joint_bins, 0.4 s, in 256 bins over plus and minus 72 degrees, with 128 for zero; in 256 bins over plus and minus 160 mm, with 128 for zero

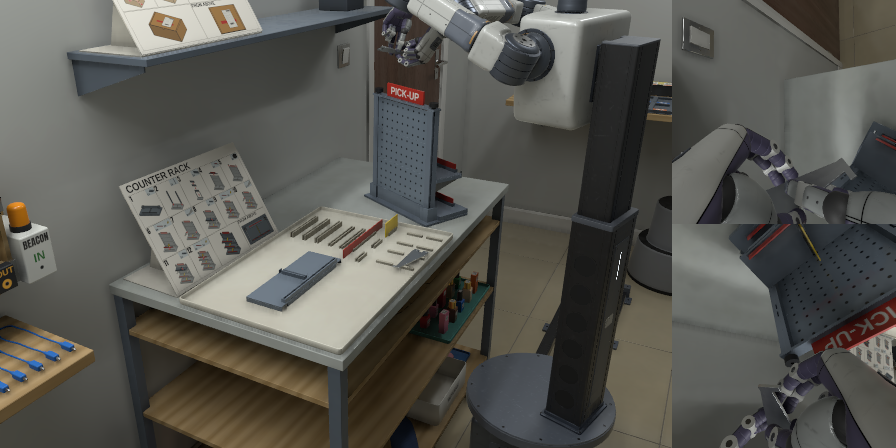R joints 98 28 -86 115 55 -68 -79, 580 17 470, 98 17 -14, -20 44 -88, 17, tips 15 31 124, 24 63 125, 7 63 125, -10 40 66, -22 39 59. L joints 117 9 -103 70 97 -85 21, 600 24 476, -16 46 -87, -80 45 39, 26, tips 15 -23 124, 24 -62 125, 6 -66 125, -10 -43 56, -21 -40 53. Torso joints 828. Base. Camera -739 1617 791, 65 -64 -40, -71 -71 -2

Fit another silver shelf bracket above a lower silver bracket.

128 128 128 128 128 128 128 7 128 132 128 128 125 128 128 123 128 128 128 128 128 128 128 128 128 128 128 128 128 128 30 128 128 128 128 128 128 128 128 128 128 128 128 128 128 128 128 128 128 128
